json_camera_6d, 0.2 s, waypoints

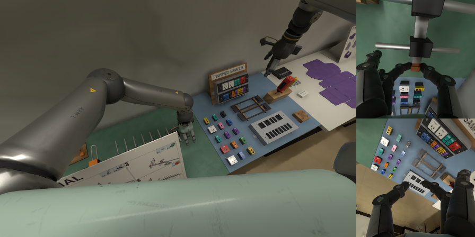R 437 -235 647, 0 52 86, 45 -77 46, 27, tips 0 -23 145, 23 93 137, 0 21 146, -23 102 129. L 40 79 814, 4 43 90, -43 -81 41, 13, tips 0 16 144, 23 -77 145, 0 -14 145, -23 -78 145. Base. Camera 847, 0 -52 -86
{"right": {"position": [0.437, -0.235, 0.647], "rotation": [-0.894, -0.380, 0.235, 0.447, -0.766, 0.461], "gripper": 0.027, "thumb": [0.000, -0.023, 0.145], "index": [0.023, 0.093, 0.137], "middle": [0.000, 0.021, 0.146], "ring": [-0.023, 0.102, 0.129]}, "left": {"position": [0.040, 0.079, 0.814], "rotation": [-0.901, 0.406, -0.153, -0.431, -0.805, 0.407], "gripper": 0.013, "thumb": [0.000, 0.016, 0.144], "index": [0.023, -0.077, 0.145], "middle": [0.000, -0.014, 0.145], "ring": [-0.023, -0.078, 0.145]}, "base": [0.000, 0.000, 0.000]}

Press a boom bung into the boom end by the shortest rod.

{"right": {"position": [0.437, -0.234, 0.647], "rotation": [-0.894, -0.380, 0.235, 0.447, -0.767, 0.460], "gripper": 0.027, "thumb": [0.000, -0.023, 0.145], "index": [0.023, 0.097, 0.133], "middle": [0.000, 0.021, 0.147], "ring": [-0.023, 0.102, 0.129]}, "left": {"position": [0.038, 0.081, 0.813], "rotation": [-0.901, 0.404, -0.155, -0.431, -0.803, 0.412], "gripper": 0.000, "thumb": [0.000, -0.017, 0.124], "index": [0.023, -0.078, 0.146], "middle": [0.000, 0.033, 0.110], "ring": [-0.023, -0.077, 0.145]}, "base": [0.000, 0.000, 0.000]}
